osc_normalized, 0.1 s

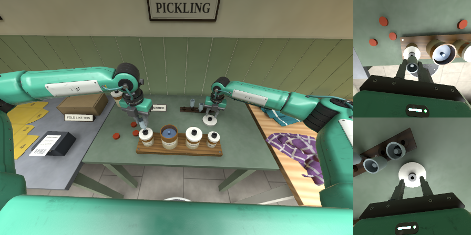R 639 -193 57, 1 0 -100, -22 -97 0, 42. L 459 165 193, 0 0 -100, -23 -97 0, 29. Base. Camera 134 3 589, 67 2 -74, 3 -100 0

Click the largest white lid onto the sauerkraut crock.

[0.000, 0.000, 0.000, 0.000, 0.000, 0.000, 0.23, 0.003, 0.001, -0.002, 0.000, 0.000, 0.000, 0.58, 0.000, 0.000, 0.000]
